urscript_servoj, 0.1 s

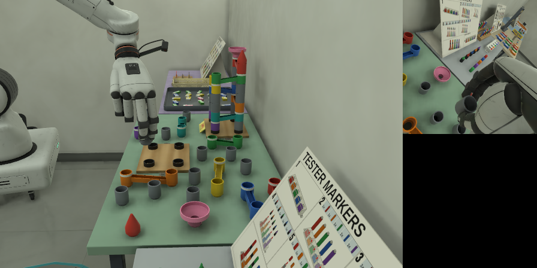R joints 0 -7 131 -63 73 91, 447 -134 216, 0 0 -100, 4 -100 0, 28, tips 22 40 176, 34 90 178, 9 90 177, -14 59 80, -31 59 72. Torso joints 528. Base. Camera 359 -988 556, 26 89 -38, 96 -28 0
servoj([0.0033, -0.1161, 2.2835, -1.1082, 1.2689, 1.5798])
rq_move(202)
set_thumb([0.022, 0.040, 0.176])
set_index([0.034, 0.090, 0.178])
set_middle([0.009, 0.090, 0.177])
set_ring([-0.014, 0.059, 0.080])
set_little([-0.031, 0.059, 0.072])
set_torso([0.528])
set_base([0.000, 0.000, 0.0000])

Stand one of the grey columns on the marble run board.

servoj([-0.0595, -0.1283, 2.2698, -1.0864, 1.1773, 1.4650])
rq_move(229)
set_thumb([0.023, 0.055, 0.173])
set_index([0.033, 0.083, 0.175])
set_middle([0.009, 0.083, 0.175])
set_ring([-0.015, 0.061, 0.079])
set_little([-0.031, 0.060, 0.072])
set_base([0.000, 0.000, -0.0001])
